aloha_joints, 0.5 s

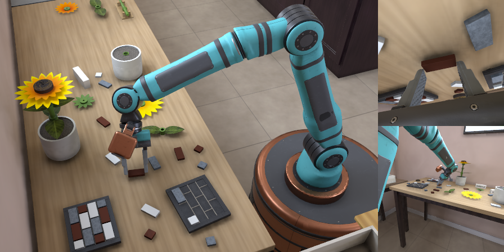R joints 25 17 97 37 69 -102, 789 -205 29, 26 50 -83, -88 47 0, 52. Camera 1146 567 1017, -43 -58 -69, -80 59 0
[0.442, 0.294, 1.689, 0.649, 1.205, -1.772, 0.47]

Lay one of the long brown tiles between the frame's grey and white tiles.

[0.360, 0.160, 1.792, 0.644, 1.000, -1.417, 0.46]
